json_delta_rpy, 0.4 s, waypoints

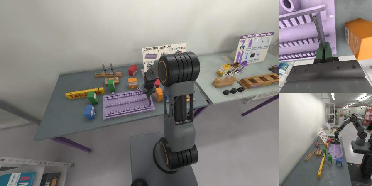R 473 32 76, -1 0 -100, 9 -100 0, 3. Base. Camera 14 157 709, 61 -8 -79, -13 -99 0

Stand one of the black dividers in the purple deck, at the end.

{"arm": {"position": {"x": -0.1, "y": -0.2, "z": -1.8}, "rotation": {"roll": 0.0, "pitch": 0.0, "yaw": -0.1}, "grip": 0.00}}
